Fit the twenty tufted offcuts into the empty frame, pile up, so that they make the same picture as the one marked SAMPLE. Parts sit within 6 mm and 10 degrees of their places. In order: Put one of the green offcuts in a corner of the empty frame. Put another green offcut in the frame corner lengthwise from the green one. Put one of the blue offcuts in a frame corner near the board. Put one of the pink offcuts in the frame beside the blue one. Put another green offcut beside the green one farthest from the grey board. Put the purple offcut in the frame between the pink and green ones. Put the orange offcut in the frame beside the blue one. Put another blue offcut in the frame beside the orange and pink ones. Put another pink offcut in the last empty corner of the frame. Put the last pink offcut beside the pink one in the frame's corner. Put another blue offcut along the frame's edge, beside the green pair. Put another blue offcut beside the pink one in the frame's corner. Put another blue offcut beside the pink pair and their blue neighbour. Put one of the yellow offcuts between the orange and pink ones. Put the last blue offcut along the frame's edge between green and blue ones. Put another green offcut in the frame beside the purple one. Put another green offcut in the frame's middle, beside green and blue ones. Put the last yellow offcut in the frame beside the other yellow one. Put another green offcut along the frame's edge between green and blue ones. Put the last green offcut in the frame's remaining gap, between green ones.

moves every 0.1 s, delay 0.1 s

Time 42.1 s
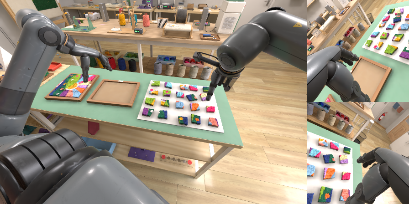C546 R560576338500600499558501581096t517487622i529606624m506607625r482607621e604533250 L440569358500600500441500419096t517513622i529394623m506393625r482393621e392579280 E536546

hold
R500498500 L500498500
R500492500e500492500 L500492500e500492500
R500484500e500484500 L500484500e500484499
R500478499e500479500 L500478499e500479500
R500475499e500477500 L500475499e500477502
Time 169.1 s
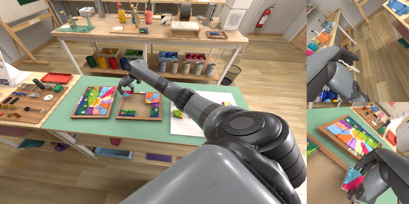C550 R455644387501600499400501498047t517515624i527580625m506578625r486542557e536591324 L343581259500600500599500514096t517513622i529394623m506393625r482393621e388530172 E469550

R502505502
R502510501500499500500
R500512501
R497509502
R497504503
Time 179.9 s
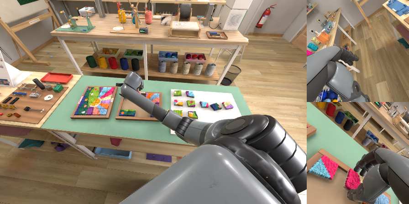C550 R471643386501600499509501600042t516516624i526575624m506575624r487542556e537612302 L343581259500600500599500514096t517513622i529394623m506393625r482393621e388530172 E469550

R491503503500503501500
hold
R501500500
hold
hold
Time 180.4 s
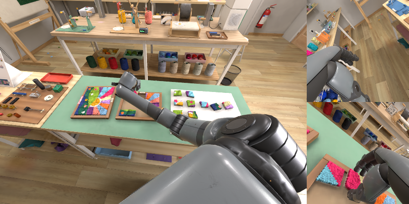C550 R468644388500600499512501599042t516516624i526575624m506575624r487542556e531610304 L343581259500600500599500514096t517513622i529394623m506393625r482393621e388530172 E469550

hold
R500502500501499500500
R500505500501498500500
R500509500
R500512500
R498509502
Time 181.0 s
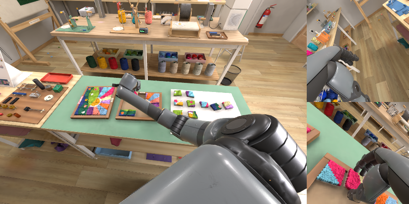C550 R467647388500600500511500599042t516516624i526575624m506575624r487542556e531610303 L343581259500600500599500514096t517513622i529394623m506393625r482393621e388530172 E469550

R496504503
R496502502
R498502501
hold
Rt503511499r500501500
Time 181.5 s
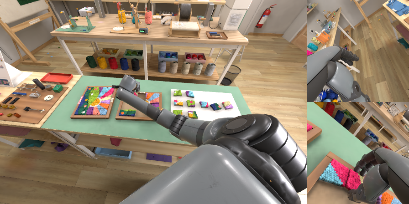C550 R466650389501600500510500599042t515516624i526574624m506575625r487542556e530610304 L343581259500600500599500514096t517513622i529394623m506393625r482393621e388530173 E469550

hold
hold
R500495500
R500490500
R499487500499500500500
R499487500
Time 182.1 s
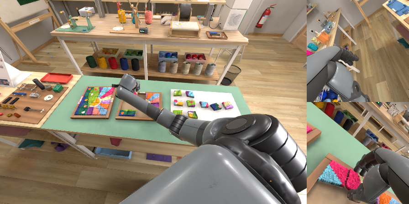C550 R466647388501600499510501599042t516516624i526574624m506575624r486543556e530610304 L343581259500600500599500514096t517513622i529394623m506393625r482393621e388530172 E469550

R500492500
hold
hold
R501498499503504501500
R502496497506508501500
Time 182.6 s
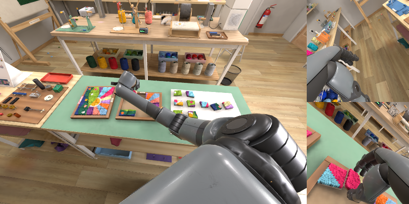C550 R466644389500600499511501599042t517516624i526574624m506575624r486543556e530609304 L343581259500600500599500514096t517513622i529394623m506393625r482393621e388530172 E469550

R504497495506514501500e501503497
R505499494506519501500e501500501
R506501493506524502500e496499501
R507501493506528504500e493497502
R506500493506526504500e492497501
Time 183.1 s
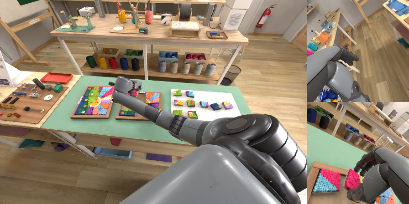C550 R469643386499599512545490589042t517516624i526574624m506575624r486543556e530610303 L343581259500600500599500514096t517513622i529394623m506393625r482393621e388530172 E469550

R506500494505521503500
R504502496503515503500
R503503498501511502500
hold
hold
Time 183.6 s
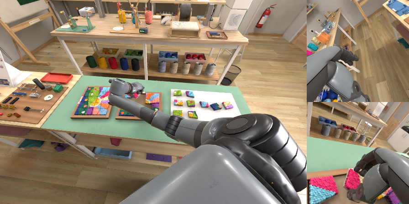C550 R471644384499598519571488569042t517516624i526574624m506575624r486543556e525609303 L343581259500600500599500514096t517513622i529394623m506393625r482393621e388530172 E469550

hold
R508496497501498499500
R517493495502496498500
R529495492502493498500
R539498490502491497500
